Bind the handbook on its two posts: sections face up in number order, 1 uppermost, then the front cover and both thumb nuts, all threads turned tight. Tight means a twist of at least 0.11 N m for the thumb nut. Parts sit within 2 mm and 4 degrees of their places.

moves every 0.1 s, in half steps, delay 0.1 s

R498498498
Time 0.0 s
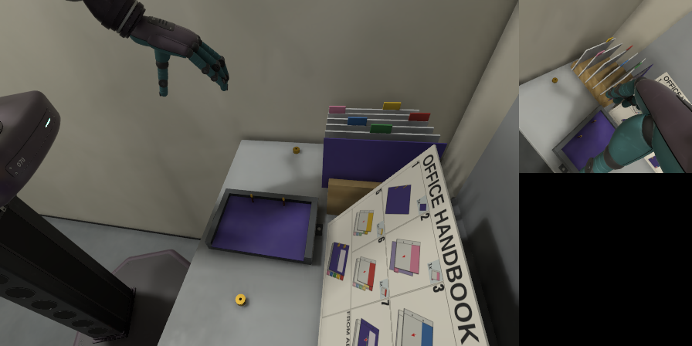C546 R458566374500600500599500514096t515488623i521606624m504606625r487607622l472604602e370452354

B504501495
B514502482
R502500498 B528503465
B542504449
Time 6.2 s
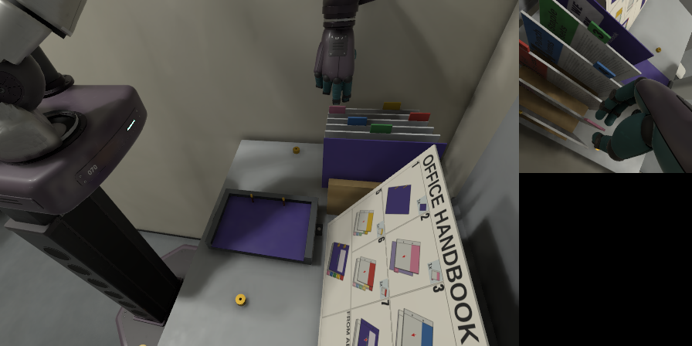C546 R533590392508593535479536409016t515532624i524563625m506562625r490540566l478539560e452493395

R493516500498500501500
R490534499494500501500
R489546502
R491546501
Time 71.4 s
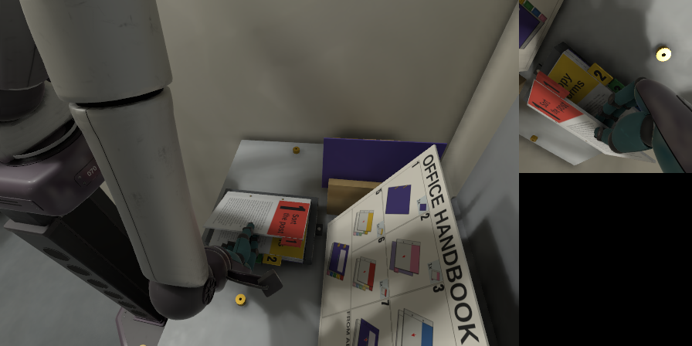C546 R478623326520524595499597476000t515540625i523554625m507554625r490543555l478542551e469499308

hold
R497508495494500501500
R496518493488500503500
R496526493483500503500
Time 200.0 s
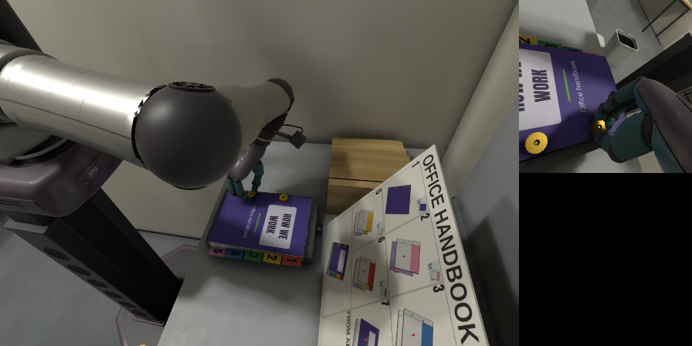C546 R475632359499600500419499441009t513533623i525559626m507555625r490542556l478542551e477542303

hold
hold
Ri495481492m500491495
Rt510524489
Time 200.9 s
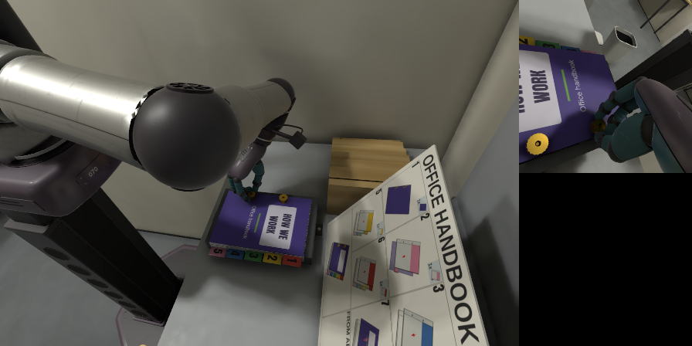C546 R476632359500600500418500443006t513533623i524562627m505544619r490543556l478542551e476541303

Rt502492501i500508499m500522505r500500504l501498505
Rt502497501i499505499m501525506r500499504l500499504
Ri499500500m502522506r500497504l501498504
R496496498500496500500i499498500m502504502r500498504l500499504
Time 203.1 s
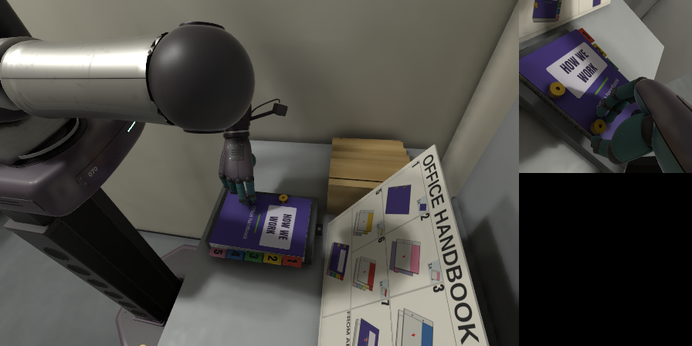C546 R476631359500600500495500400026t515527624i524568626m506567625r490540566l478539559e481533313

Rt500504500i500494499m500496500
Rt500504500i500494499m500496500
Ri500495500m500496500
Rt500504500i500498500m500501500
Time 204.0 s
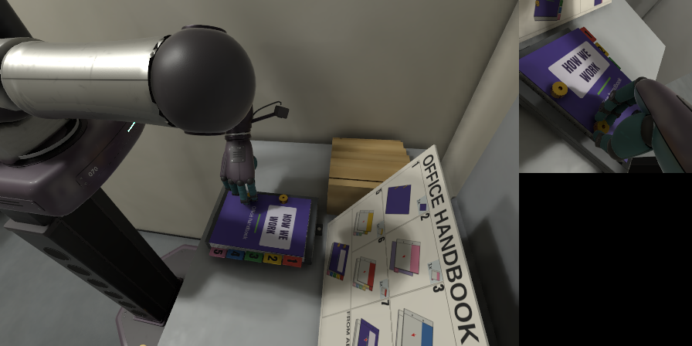C546 R477632358500600500495500400011t515534624i523559625m506561625r490540564l479539557e481534313

R498498497500526500500r500500497l500501498
R498498497500554500500r500500497l500500498
R499500498500574500500m499486493r500500497l500500498e491528473
R499500498500584500500r500501497l500501498
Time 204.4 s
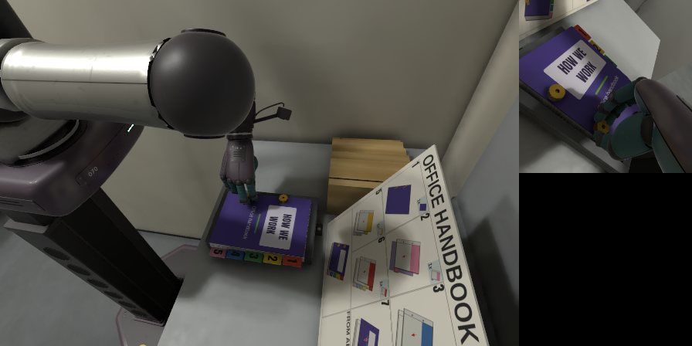C546 R477632358500600500478500402010t514534624i524557625m507561625r490540560l479540554e480536311

R497500499500580500500
R496498500500574500500t504521492i498494497m499487494r500501498l500501498
R496498500500564500500t506522491m499485493l500501498e485522467
R496498500500554500500t508525489i498494497m499483492r499501499
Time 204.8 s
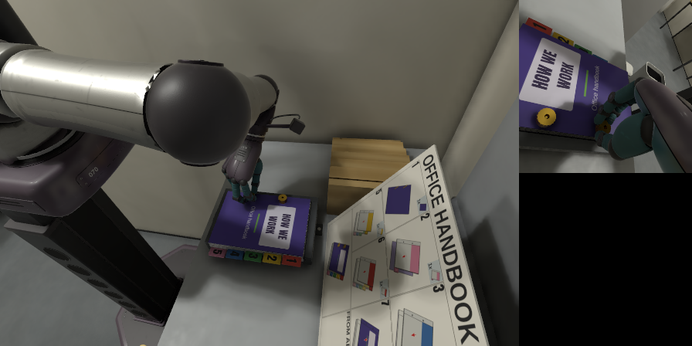C546 R477632358500600499439499421009t511535623i524555624m506563625r490541557l478541552e478540306

R496498500502542499500t509527488i498492497m499481492
R496498500502532499500t510527488m499481491r499501499
R494498501502524499500t512527488r500502499
R496498500501518502500
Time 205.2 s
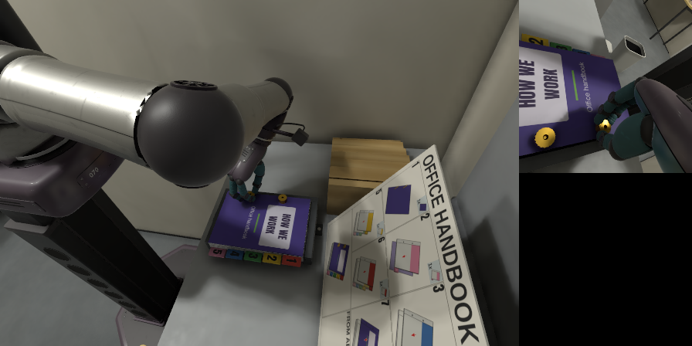C546 R477632358500600499423500436008t511536623i524555624m505563626r490542556l478542551e477541303

R496498500501512502500
hold
hold
R495498503
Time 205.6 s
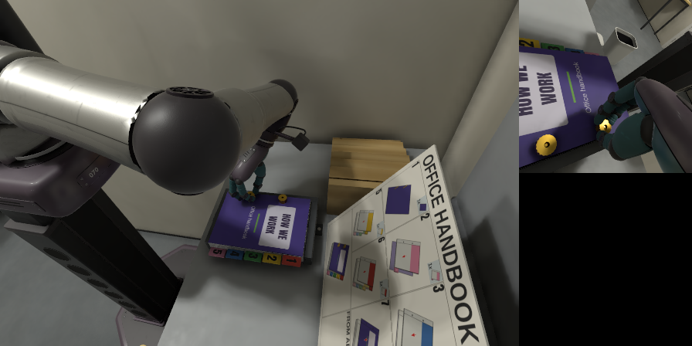C546 R477632358499600499418499443008t511536623i524554624m504563626r490543556l478542551e476542302

Rt512527488
hold
Rt500512496i499497499m501490496
Rt491494502i501501501m500502501
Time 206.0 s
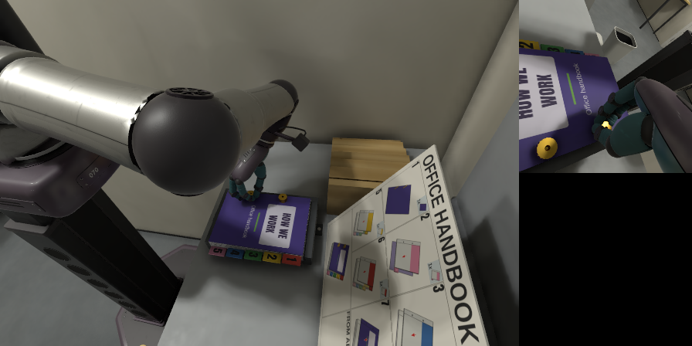C546 R477632358499600499418499443000t522542622i523553623m504561625r490543556l478542551e476542302

Rt491492502i501503501m500504501
Rt490491501i501505500m499506500
Rt491489500i501511500m500508499r500499502l500499501
Rt495491500i501512501m501503500r500496504l501497503
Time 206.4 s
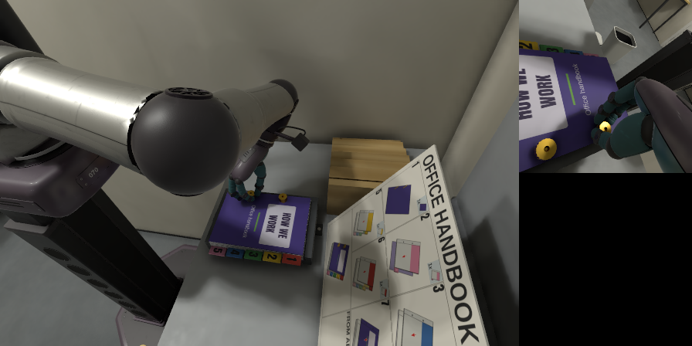C546 R477632358499600500418499443012t516534624i524556624m504565626r490543556l478542551e476542302

Rt500493500i500509501m502500500r500499505l500499504
Rt502498501i499503501m502498500r500499503l500499503
R499496498499494498500t503501501r500501504l501499505
R499490498499488498500
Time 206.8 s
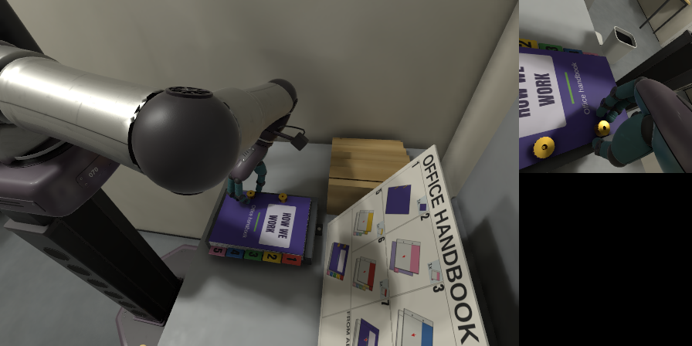C546 R477632358499600500418499443028t513525624i524567625m506568625r490541561l478540555e476542302

R497488499500468500500r500501503l501500504
R497490499500442500500r500500502e515482526
R497494499500420500500e517480534
R497498499500408500500i500501500r500499501
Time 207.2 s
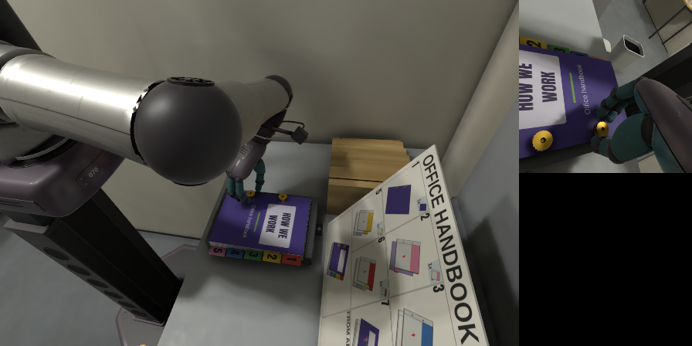C546 R477631358500600500431500427026t515526625i524567625m506568625r490542565l479539559e478539306

R497498499500402500500
R497498499500400500500r500499501
R497498499500416500500
hold
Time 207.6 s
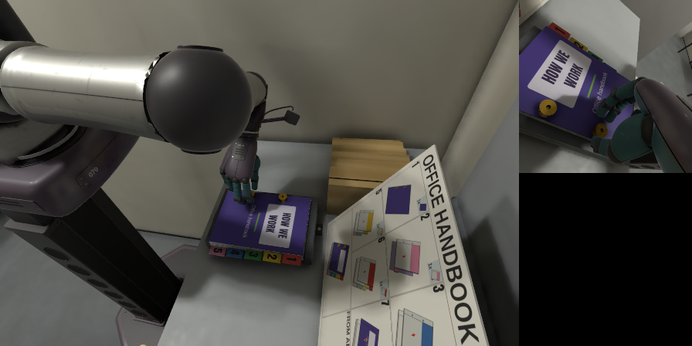C546 R477631358500600500479500402027t515526625i524568625m506568625r490541566l479539560e480534312

R497498499500476500500
hold
hold
hold
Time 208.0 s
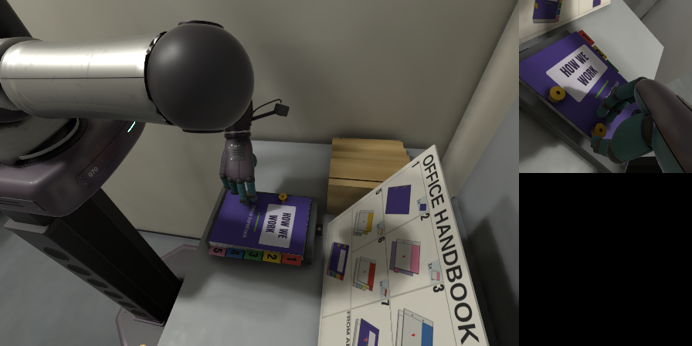C546 R477630358500600500495500400027t515526625i524568625m506568625r490540566l479539560e481533313

R497504502e501510502
R496510505t500506500i500495500m500495500e502516503
R496510505
Rt500506500i500495500m500495500
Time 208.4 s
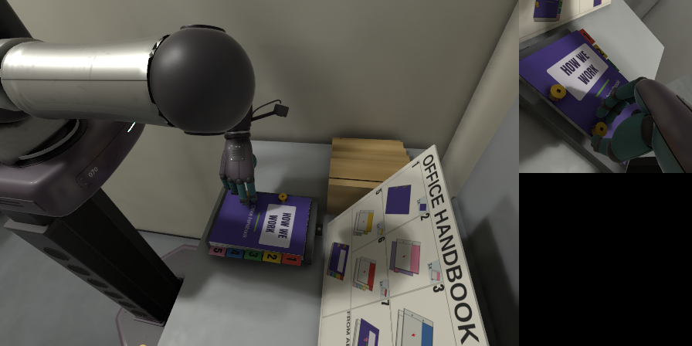C546 R476632359500600500495500400019t515530625i524564625m506564625r490540566l479539560e481534313

Rt500506500i500495500m500495500
Rt500500499i500495500m500495500
Rt500500499i500495500m500500499
Rt500505499i500499500m500498499
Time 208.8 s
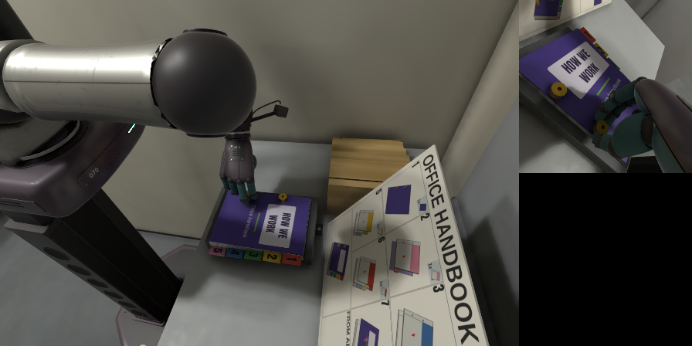C546 R476632359500600500495500400014t515531625i524560626m506561626r490540566l479539560e481534313

Rt502517496i499495498m500493497r500500499l500500499
Rt503525491i498491496m499489495r500500497l500500497
Rt503525491i498490496m499489495
R498500497500504500500t502524491m499489495r500500497l501500497
R498498497500528500500t502524490i498489496m500488495r500500497l501501498
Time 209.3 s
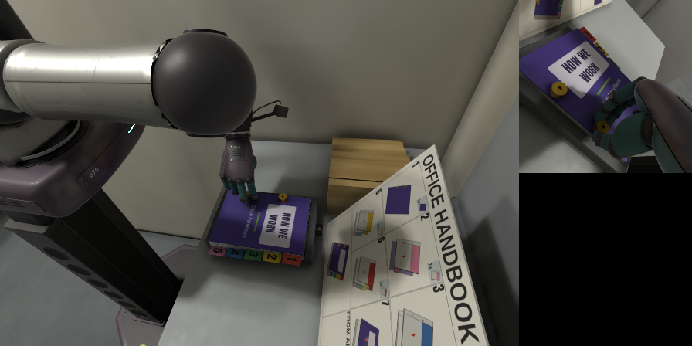C546 R476632359500600500495500400011t515534625i524559625m506561625r490540563l479539557e481535313

R498498497500556500500l501501498
R498498497500578500500t504528488i497488495m500487494r500500497l500500498
R499498498499584498500t505530487i497487495m499485493l500500498e488532468
R497498499500576500500t507532486m499484493r500501497l500500498
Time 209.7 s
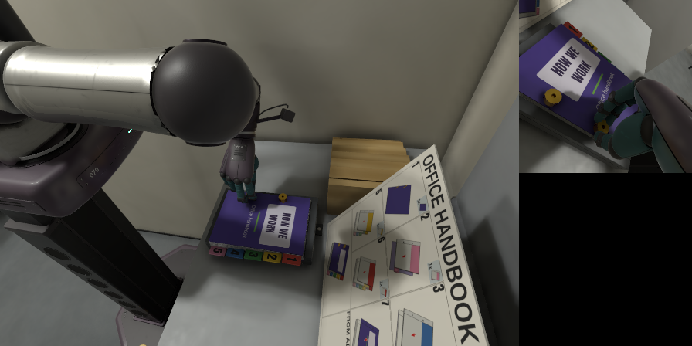C546 R477632359500600500466500406010t511534624i524557625m507561625r490540560l479540554e480538310

R496498500500562500500t510532486m498483492l500501498
R496498500500546500500t512532486
R496498500500534500500t514532486i497490496m498482491r499501498l500501499
R494498501500526500500
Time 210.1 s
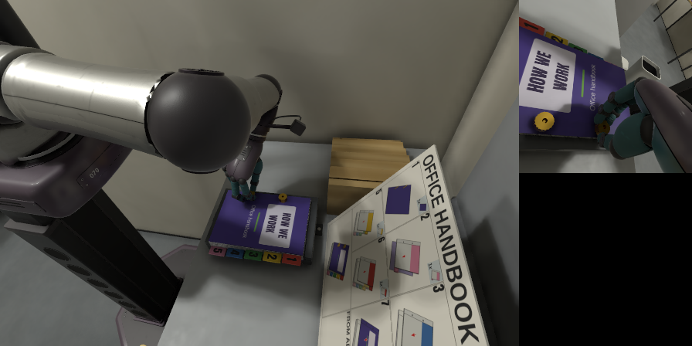C546 R477632359500600499439499421009t508535624i524555624m505562626r490541557l479541552e478540307

R493498500502518499500
hold
R493498500503506501500
Rt511531486m499481491r500501499l500501499
